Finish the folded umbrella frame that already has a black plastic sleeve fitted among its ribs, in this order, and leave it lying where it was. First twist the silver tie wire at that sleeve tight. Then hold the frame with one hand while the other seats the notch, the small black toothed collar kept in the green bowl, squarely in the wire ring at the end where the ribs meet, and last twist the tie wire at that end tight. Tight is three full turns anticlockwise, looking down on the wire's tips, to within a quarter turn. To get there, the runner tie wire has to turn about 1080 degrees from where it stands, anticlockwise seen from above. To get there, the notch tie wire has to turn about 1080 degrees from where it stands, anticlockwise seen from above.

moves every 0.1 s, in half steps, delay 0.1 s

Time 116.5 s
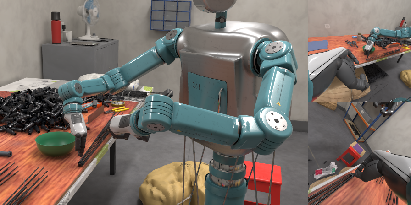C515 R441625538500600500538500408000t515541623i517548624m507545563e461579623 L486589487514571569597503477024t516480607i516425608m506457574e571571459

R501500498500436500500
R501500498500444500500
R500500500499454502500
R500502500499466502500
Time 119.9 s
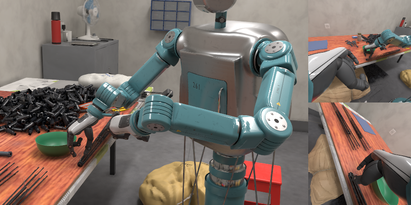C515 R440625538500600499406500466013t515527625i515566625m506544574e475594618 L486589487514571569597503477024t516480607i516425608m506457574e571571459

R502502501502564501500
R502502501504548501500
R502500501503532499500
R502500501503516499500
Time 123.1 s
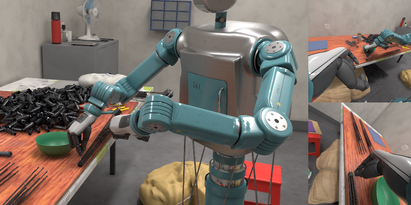C515 R440624538499600500431500428000t514545624i519548624m506545563e470589627 L486589487514571569597503477024t516480607i516425608m506457574e571571459

R498504499501438498500
R500504500498440499500
R500504500498440499500
R500504500501440498500
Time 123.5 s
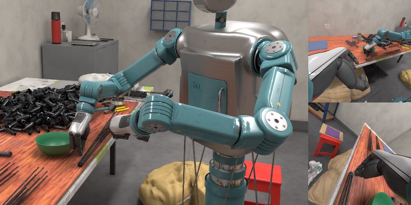C515 R440624538499600500469500405000t514545624i519548624m506545563e465583631 L486589487514571569597503477024t516480607i516425608m506457574e571571459

R500504500501440498500
R500504500500440500500
R500504500500438500500
R500504500503438499500
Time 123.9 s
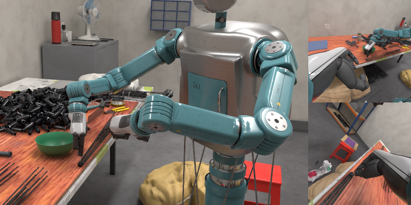C515 R440624538500600500513500401000t514545624i519548625m506545563e462579628 L486589487514571569597503477024t516480607i516425608m506457574e571571459

R501504498503440499500
R500504500500446500500
R500502500500454500500
R500502500500466500500
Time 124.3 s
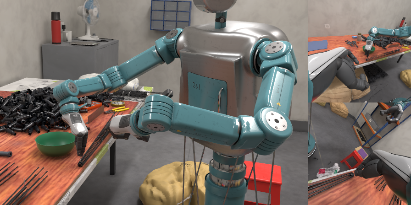C515 R440624538500600500553500415000t514545624i519548625m506545563e460576618 L486589487514571569597503477024t516480607i516425608m506457574e571571459

R500502500502478501500
hold
R500502500501496498500
hold
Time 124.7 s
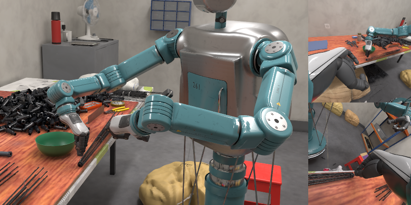C515 R440624538500600500567500426000t514545624i519548625m506545563e459574613 L486589487514571569597503477024t516480607i516425608m506457574e571571459

R500502500500500500500
hold
hold
Rt501507498i500492497
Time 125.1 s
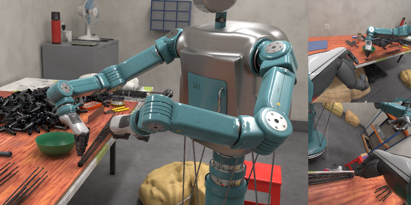C515 R440624538500600500567499426000t514545624i519548625m506545563e459574613 L486589487514571569597503477024t516480607i516425608m506457574e571571459

R500504500502502501500t501502499i500497499
Rt500499500i500501500m500500501
R500502500500502500500t501497500i500503500
R500502500500506500500t502497500i500505501
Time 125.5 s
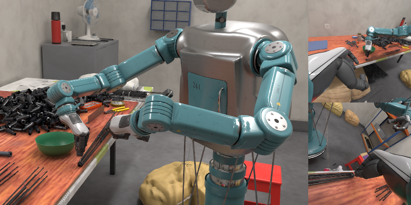C515 R440625538500600500567500425000t512543625i518547624m506545563e459574613 L486589487514571569597503477024t516480607i516425608m506457574e571571459

R499502502500510500500t502497500i500506501
R499502502500520500500t502493500i500512501m500499502
R500502500500532500500t503485500i499521500m500499505
R500502500500556500500t503483499i498526498m500499507
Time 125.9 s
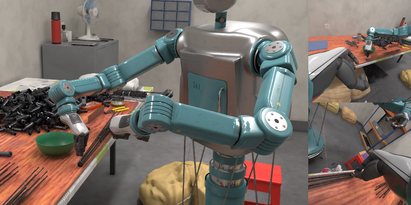C515 R440625538500600500560500420000t512539624i518550625m506545564e459575616 L486589487514571569597503477024t516480607i516425608m506457574e571571459

R498500499500578500500t502488499i497516499m500499507
R499498502498588499500t500497500i498503501m500500505
R500498500498590499500t500502500i499495501m500500503
R500500500500590500500t500503501i500494501
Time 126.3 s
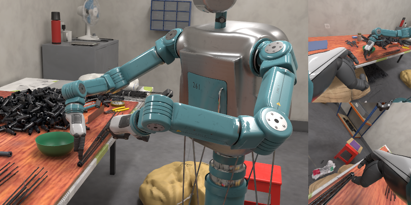C515 R440625538500600501513501401018t515524624i516572625m506543572e462579627 L486589487514571569597503477024t516480607i516425608m506457574e571571459

R500500500500592500500i499496500m500500501
R500500500497592501500t500501500
R500500500499592502500
R500500500500592500500
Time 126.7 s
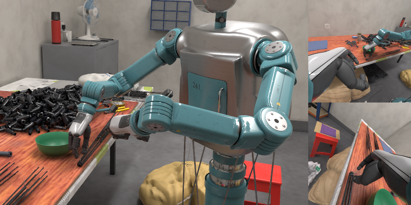C515 R440625538500600500449500414013t515527625i515566625m506543574e467584630 L486589487514571569597503477024t516480607i516425608m506457574e571571459

R500500500500590500500
R500502500502580501500
R500502500502568501500
R499502502502550501500
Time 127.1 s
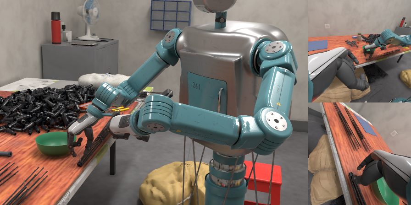C515 R440625538500600499408500461012t515528624i515566625m506543574e473592620 L486589487514571569597503477024t516480607i516425608m506457574e571571459

R502502501502534501500e507502468
R502500501503518499500
hold
hold
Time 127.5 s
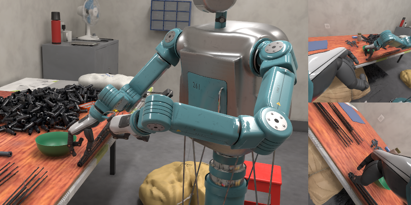C515 R440625539500600500401500488012t515528624i515566625m506543574e475594613 L486589487514571569597503477024t516480607i516425608m506457574e571571459

hold
R498502499500514500500t500504500i501495500
R497502501500528500500
R499500502500534500500t500504500i500495500
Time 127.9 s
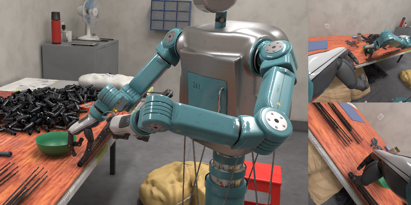C515 R440625539500600500400500492011t515528624i515565625m506543574e476594611 L486589487514571569597503477024t516480607i516425608m506457574e571571459

R500498500500534500500t500504500i500495500
Ri500495500
R500500500502506501500t500504500i501495500 L500500500
Rt500504500i501495500
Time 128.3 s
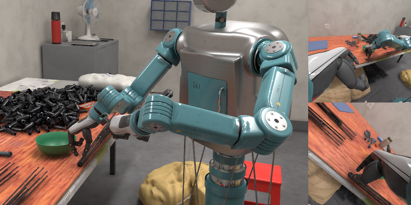C515 R440625539501600500401501513003t515533624i516559626m506543574e478595606 L486589487514571569597503477024t516480607i516425608m506457574e571571459

Rt500504500i501495500
R500500500500496500500t500504500i501495500
R500500500500494500500t499504500
R500502500500492500500t500504500
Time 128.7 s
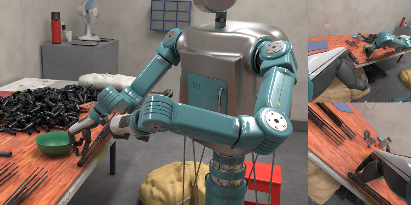C515 R440625539500600500401500512000t516538624i517553626m506543574e478595606 L486589487514571569597503477024t516480607i516425608m506457574e571571459

R500500500500488500500t500504500
R500500500500480500500t500502499i500496499
R500500500500470500500t500505498i501492497m500500498
R500500500500456500500t501508496i502488495m500500497
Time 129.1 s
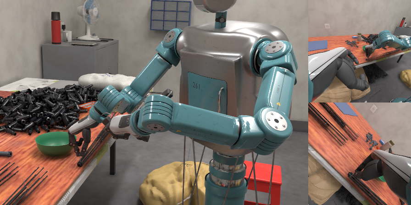C515 R440625539500600500400500503000t515541625i517552626m506543574e477595608 L486589487514571569597503477024t516480607i516425608m506457574e571571459

R500502500500444500500t501509496m500500497
R500502500498438499500i501493498m500500497e475482559
R500500500498438499500t501508497i501492497m500500497
R498500499500438500500m500500497
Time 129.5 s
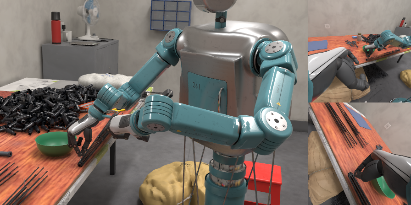C515 R440625539500600500406500465000t515541623i518548624m506543571e473592618 L486589487514571569597504477024t516480607i516425608m506457574e571571459

R498502499501438498500m500500497
R500502500499438497500m500500497
R500502500498438499500m500500497
R500502500500436500500m500500497
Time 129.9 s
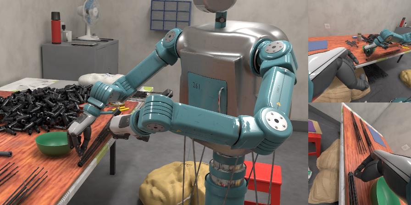C515 R440625538500600500431500427000t515542623i518548625m506544567e469587628 L486589487514571569597503477024t516480607i516425608m506457574e571571459

R500500500501436498500
R497500501501438498500m500501498
R499502502500438500500
R500502500498438499500m500501499
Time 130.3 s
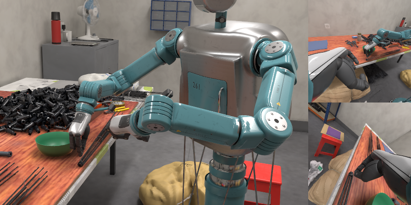C515 R440625538500600501472501404000t515542623i518548625m506544564e464581631 L486589487514571569597503477024t516480607i516425608m506457574e571571459

R500502500499438497500
R500500500500436500500
R500500500500436500500
R501502498500438500500
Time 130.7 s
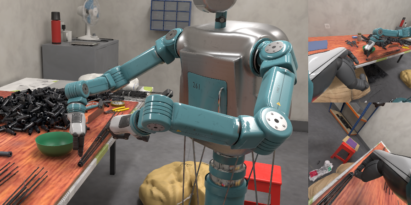C515 R440625538500600500517500401000t515542623i518548625m506545563e461577627 L486589487514571569597503477024t516480607i516425608m506457574e571571459

R501502498500438500500
R500500500500436500500i500492497
R500500500502438501500
R500502500502444501500
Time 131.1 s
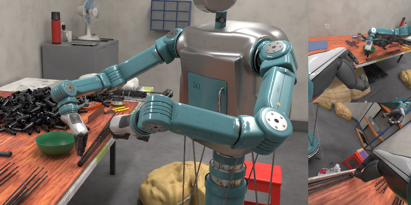C515 R440625538500600500560499420000t515541623i518548625m506545563e459574616 L486589487514571569597503477024t516480607i516425608m506457574e571571459

R501502498500454500500t501509497i502490496
R500500500499466502500
R500500500499478502500t501510497
R500502500502488501500
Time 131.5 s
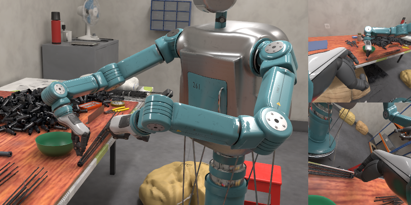C515 R440625538500600500583500445000t515541623i518547624m506545563e458571606 L486589487514571569597503477024t516480607i516425608m506457574e571571459

hold
R500500500500500500500
hold
R500502500
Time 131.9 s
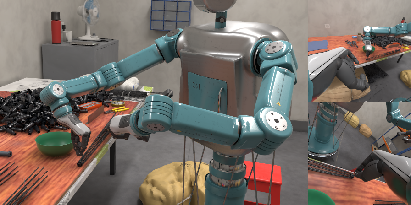C515 R440625538500600500586500449000t514542623i518547624m506545563e458570604 L486589487514571569597503477024t516480607i516425608m506457574e571571459

hold
hold
Rt502504499i500499499m500499503
R500502500500502500500t500499500i499504501m500499505
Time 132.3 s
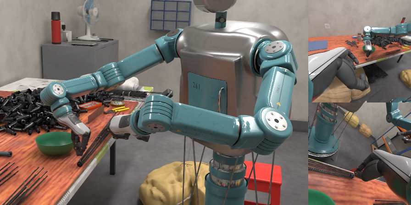C515 R440625538500600500586500449000t514542623i518547624m506545563e458570604 L486589487514571569597503477024t516480607i516425608m506457574e571571459

Rt501495501i499506501m500499506
R498502499500504500500t501491501i498510501m500500506
R498502499500506500500t502484500i498517500m500500505
R500500500500510500500t502483500i498517500m500500504
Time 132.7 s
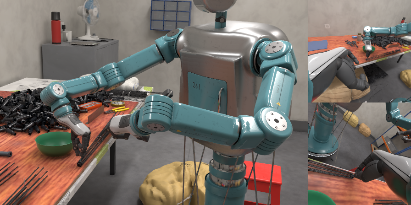C515 R440625538500600500585500447000t514538624i517553625m506543569e458571604 L486589487514571569597503477024t516480607i516425608m506457574e571571459

R500498500500518500500t501491500i499510500
R500498500500530500500t500499500i499502500m500500502
R500500500500554500500t500504500
R500502500500574500500e504520580
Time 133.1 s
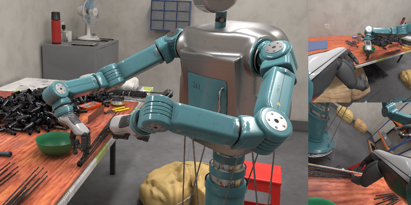C515 R440625538500600500577500436016t516524624i515567625m506543573e458572609 L486589487514571569597503477024t516480607i516425608m506457574e571571459

R499500502500584500500
R499500502498586499500
R500500500498586499500
R500500500498586499500
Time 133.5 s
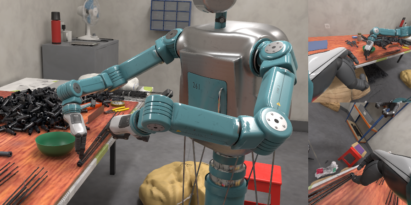C515 R440625538500600501529501404012t516528624i515566625m506543574e460576625 L486589487514571569597503477024t516480607i516425608m506457574e571571459

R500500500500588500500
R500500500500588500500
R500500500500586500500
R500500500500586500500
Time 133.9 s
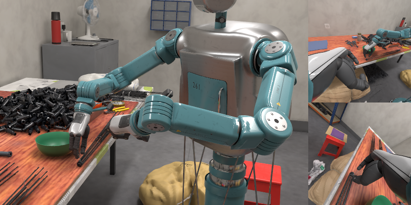C515 R440625538500600501466501406012t516528624i515566625m506543574e463580631 L486589487514571569597503477024t516480607i516425608m506457574e571571459

R497500501500588500500
R497500501499586502500
R499500502501576503500
R502502501502564501500
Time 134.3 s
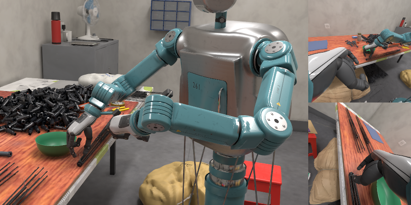C515 R440625539500600499417500444012t516528624i515566625m506543574e469588625 L486589487514571569597503477024t516480607i516425608m506457574e571571459

R502502501503548499500
R500502500503534499500
hold
hold
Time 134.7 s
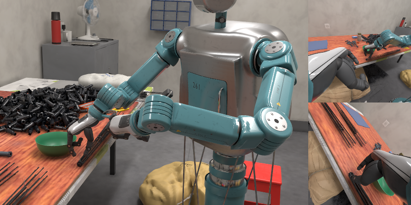C515 R440625539500600500402500480012t516528624i515566625m506543574e473592615 L486589487514571569597503477024t516480607i516425608m506457574e571571459

R502500501500500500500
hold
R500502500500502500500t499502500i500498500
R497502501500512500500t499504500i500496500
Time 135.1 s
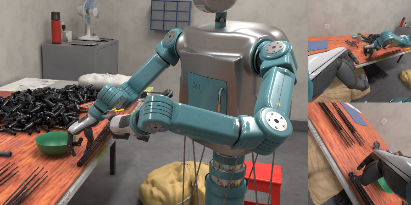C515 R440625539500600500402500480012t516528624i515566625m506543574e473592615 L486589487514571569597503477024t516480607i516425608m506457574e571571459

R497500501500522500500
R499500502500526500500t500504500i500496500
R500500500502524501500t500504500i500496500
R500500500502514501500i500496500
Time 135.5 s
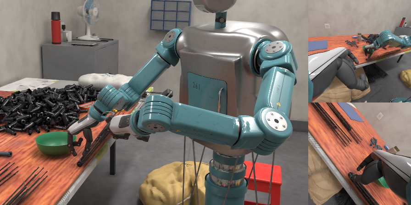C515 R440625539500600500400500493007t515532624i515562625m506543574e475593612 L486589487514571569597503477024t516480607i516425608m506457574e571571459

Rt500504500i500496500
Rt500504500i500496500
Rt500504500i500496500
Rt500504500i501495500
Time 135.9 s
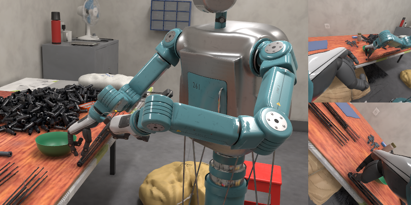C515 R440625539500600500400500499000t515536624i516558625m506544574e475593610 L486589487514571569597503477024t516480607i516425608m506457574e571571459

Rt500504500i501495500
Rt500504500i501495500
Rt500502500i500498500
Rt500505498i500494498m500500499
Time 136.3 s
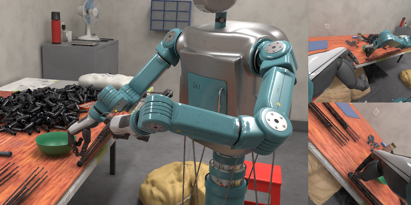C515 R440625539500600500400500499000t515540624i517553626m506544574e475593610 L486589487514571569597503477024t516480607i516425608m506457574e571571459

Rt500508497i501491497m500500497
R500500500500498500500t501510496i502489496
R500500500500496500500i502491496m500500497
R500500500500492500500m500500497
